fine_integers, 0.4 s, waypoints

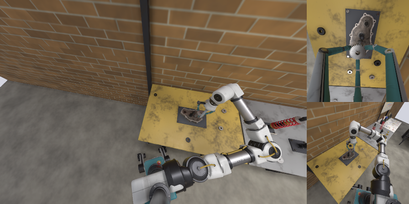R 376 -466 147, 0 0 -100, 60 -80 -1, 49, tips 0 -31 199, 26 15 199, -27 16 199. Base. Camera 203 -28 925, 43 -11 -90, -27 -96 -1
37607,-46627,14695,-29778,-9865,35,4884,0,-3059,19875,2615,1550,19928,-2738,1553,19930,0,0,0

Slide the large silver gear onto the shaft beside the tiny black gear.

38917,-46918,14304,-29726,-10136,-67,3385,0,-2052,19653,1223,706,19498,-1290,723,19571,0,-12,3
